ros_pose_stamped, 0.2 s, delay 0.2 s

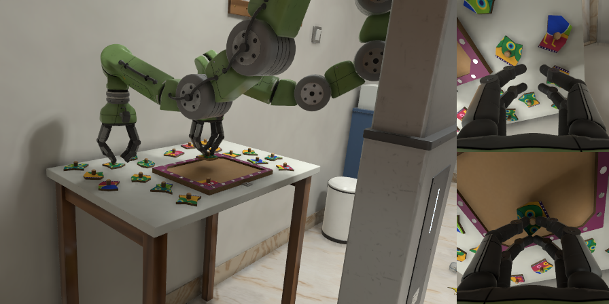R 475 -19 65, 0 -1 -100, 31 95 -1, 7, tips 18 -11 147, 18 12 147, -18 6 146, -18 -6 146. L 567 230 63, -1 0 -100, 35 94 -1, 20, tips 18 18 147, 18 -18 147, -18 -17 147, -18 18 147. Base. Camera -311 802 363, 62 -74 -26, -75 -66 7
right_pose: {position: {x: 0.4750, y: -0.0190, z: 0.0653}, orientation: {x: 0.157, y: 0.988, z: -0.005, w: 0.002}}
right_gripper: {position: 0.0071}
right_thumb: {thumb_x: 0.0184, thumb_y: -0.0113, thumb_z: 0.1469}
right_index: {index_x: 0.0184, index_y: 0.0118, index_z: 0.1467}
right_middle: {middle_x: -0.0184, middle_y: 0.0060, middle_z: 0.1456}
right_ring: {ring_x: -0.0184, ring_y: -0.0060, ring_z: 0.1456}
left_pose: {position: {x: 0.5667, y: 0.2298, z: 0.0628}, orientation: {x: -0.180, y: -0.984, z: 0.002, w: 0.007}}
left_gripper: {position: 0.0203}
left_thumb: {thumb_x: 0.0184, thumb_y: 0.0181, thumb_z: 0.1468}
left_index: {index_x: 0.0184, index_y: -0.0183, index_z: 0.1467}
left_middle: {middle_x: -0.0184, middle_y: -0.0175, middle_z: 0.1466}
left_ring: {ring_x: -0.0184, ring_y: 0.0176, ring_z: 0.1466}
base: {forward: 0.0000, left: 0.0000, turn_left: 0.000}

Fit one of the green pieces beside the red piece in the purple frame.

right_pose: {position: {x: 0.4289, y: 0.0627, z: 0.0565}, orientation: {x: 0.244, y: 0.970, z: -0.002, w: -0.002}}
right_gripper: {position: 0.0000}
right_thumb: {thumb_x: 0.0184, thumb_y: -0.0040, thumb_z: 0.1441}
right_index: {index_x: 0.0184, index_y: 0.0001, index_z: 0.1421}
right_middle: {middle_x: -0.0184, middle_y: -0.0020, middle_z: 0.1423}
right_ring: {ring_x: -0.0184, ring_y: 0.0020, ring_z: 0.1423}
left_pose: {position: {x: 0.6215, y: 0.2827, z: 0.0530}, orientation: {x: 0.181, y: -0.983, z: 0.003, w: 0.000}}
left_gripper: {position: 0.0200}
left_thumb: {thumb_x: 0.0184, thumb_y: 0.0179, thumb_z: 0.1468}
left_index: {index_x: 0.0184, index_y: -0.0187, index_z: 0.1468}
left_middle: {middle_x: -0.0184, middle_y: -0.0172, middle_z: 0.1468}
left_ring: {ring_x: -0.0184, ring_y: 0.0173, ring_z: 0.1468}
